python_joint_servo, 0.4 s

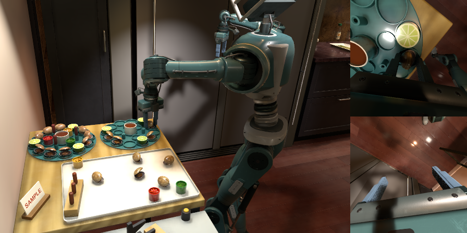R joints 42 97 -27 114 -79 102 -159, 324 -451 258, 0 0 -100, 0 100 0, 110. L joints 92 38 -117 100 -93 65 33, 449 177 31, 0 0 -100, -49 -87 0, 40. Torso joints 452. Base. Camera -159 1307 671, 36 -83 -42, -91 -41 4
right.servo_j([0.740, 1.695, -0.475, 1.990, -1.374, 1.777, -2.774])
right.gripper.move(0.110)
left.servo_j([1.614, 0.663, -2.043, 1.745, -1.616, 1.132, 0.568])
left.gripper.move(0.040)
torso.move(0.452)
base.move(0.000, 0.000, 0.000)

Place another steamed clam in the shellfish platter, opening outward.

right.servo_j([0.740, 1.696, -0.476, 1.990, -1.374, 1.775, -2.774])
left.servo_j([1.625, 0.671, -2.038, 1.756, -1.612, 1.142, 0.567])
left.gripper.move(0.046)
